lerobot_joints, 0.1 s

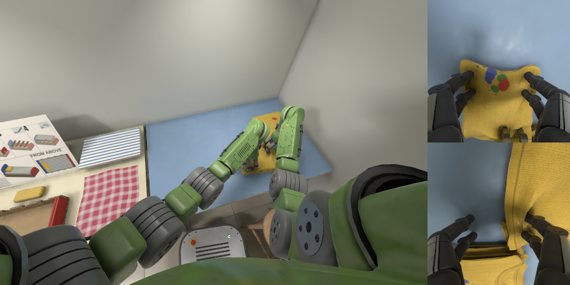R joints 25 4 47 50 135 123 16, 508 -412 806, 1 -4 -100, -10 99 -4, 84, tips 18 -50 147, 18 49 147, -18 50 146, -18 -50 147. L joints -49 40 11 42 143 113 18, 452 -235 803, 0 -1 -100, 99 10 0, 87, tips 19 52 146, 18 -51 147, -18 -51 147, -18 52 146. Torso joints 699. Base. Head -8 56. Camera 103 -12 1534, 55 -8 -83, -14 -99 0
{"right_j1.pos": 25.5, "right_j2.pos": 3.9, "right_j3.pos": 46.6, "right_j4.pos": 50.0, "right_j5.pos": 135.4, "right_j6.pos": 122.7, "right_j7.pos": 15.8, "right_grip.pos": 66, "right_thumb_x.pos": 18.4, "right_thumb_y.pos": -50.3, "right_thumb_z.pos": 146.8, "right_index_x.pos": 18.4, "right_index_y.pos": 49.4, "right_index_z.pos": 146.8, "right_middle_x.pos": -18.4, "right_middle_y.pos": 50.5, "right_middle_z.pos": 146.3, "right_ring_x.pos": -18.4, "right_ring_y.pos": -49.8, "right_ring_z.pos": 146.5, "left_j1.pos": -49.2, "left_j2.pos": 39.9, "left_j3.pos": 10.6, "left_j4.pos": 42.3, "left_j5.pos": 143.4, "left_j6.pos": 112.8, "left_j7.pos": 18.1, "left_grip.pos": 69, "left_thumb_x.pos": 18.5, "left_thumb_y.pos": 51.8, "left_thumb_z.pos": 146.1, "left_index_x.pos": 18.4, "left_index_y.pos": -51.4, "left_index_z.pos": 146.7, "left_middle_x.pos": -18.4, "left_middle_y.pos": -51.5, "left_middle_z.pos": 146.6, "left_ring_x.pos": -18.4, "left_ring_y.pos": 52.0, "left_ring_z.pos": 146.1, "t1.pos": 699.0, "forward.pos": 0.0, "left.pos": 0.0, "turn_left.pos": 0.0, "pan.pos": -8.0, "tilt.pos": 56.0}

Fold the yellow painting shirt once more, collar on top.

{"right_j1.pos": 25.3, "right_j2.pos": 3.8, "right_j3.pos": 46.8, "right_j4.pos": 50.1, "right_j5.pos": 135.0, "right_j6.pos": 122.7, "right_j7.pos": 15.7, "right_grip.pos": 55, "right_thumb_x.pos": 18.4, "right_thumb_y.pos": -50.4, "right_thumb_z.pos": 146.7, "right_index_x.pos": 18.4, "right_index_y.pos": 36.3, "right_index_z.pos": 146.8, "right_middle_x.pos": -18.4, "right_middle_y.pos": 53.1, "right_middle_z.pos": 147.1, "right_ring_x.pos": -18.4, "right_ring_y.pos": -51.7, "right_ring_z.pos": 146.5, "left_j1.pos": -49.2, "left_j2.pos": 39.7, "left_j3.pos": 10.7, "left_j4.pos": 42.3, "left_j5.pos": 142.9, "left_j6.pos": 113.3, "left_j7.pos": 17.9, "left_grip.pos": 73, "left_thumb_x.pos": 18.5, "left_thumb_y.pos": 53.5, "left_thumb_z.pos": 146.8, "left_index_x.pos": 18.4, "left_index_y.pos": -54.4, "left_index_z.pos": 146.7, "left_middle_x.pos": -18.4, "left_middle_y.pos": -54.5, "left_middle_z.pos": 146.6, "left_ring_x.pos": -18.4, "left_ring_y.pos": 55.0, "left_ring_z.pos": 147.1, "t1.pos": 698.8, "forward.pos": 0.0, "left.pos": 0.0, "turn_left.pos": 0.0, "pan.pos": -8.2, "tilt.pos": 56.0}
